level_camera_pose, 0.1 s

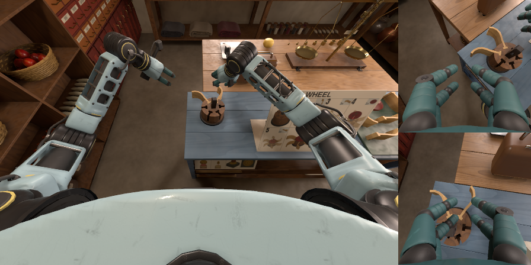R 105 433 498, -10 84 54, 99 1 17, 23, tips 18 -20 131, 19 19 131, -19 19 131, -19 -20 131. L -139 404 483, 37 82 44, 76 0 -65, 23, tips 19 20 131, 19 -19 131, -19 -20 131, -19 20 131. Base. Camera 633, 0 89 46, 100 0 0
R526608375490584554599501517023t500500500i500500500m500500500r500500500 L465601371537582544576500435023t500500500i500500500m500500500r500500500 B500500500

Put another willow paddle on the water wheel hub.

R535602371499582557600500501023m500499500 Lt500501500
